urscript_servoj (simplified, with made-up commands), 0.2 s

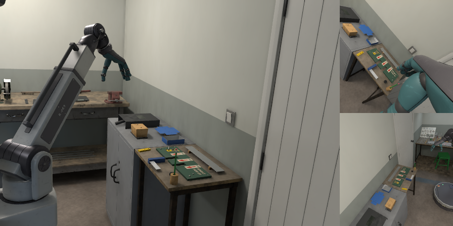R joints -27 138 102 -16 -103 18, 508 195 518, 0 0 -100, 100 0 0, 93, tips 15 -10 122, 21 103 119, 4 105 123, -13 105 119, -28 101 98. Torso joints 688. Base. Camera -246 -1086 739, 63 73 -24, 77 -64 7
servoj([-0.4699, 2.4034, 0.102, -0.2847, -1.8019, 0.3180])
rq_move(0)
set_thumb([0.015, -0.010, 0.122])
set_index([0.021, 0.103, 0.119])
set_middle([0.004, 0.105, 0.123])
set_ring([-0.013, 0.105, 0.119])
set_little([-0.028, 0.101, 0.098])
set_torso([0.688])
set_base([0.000, 0.000, 0.0000])

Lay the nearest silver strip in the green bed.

servoj([-0.4716, 2.4025, 0.102, -0.2858, -1.8016, 0.3191])
set_base([0.001, 0.002, -0.0013])
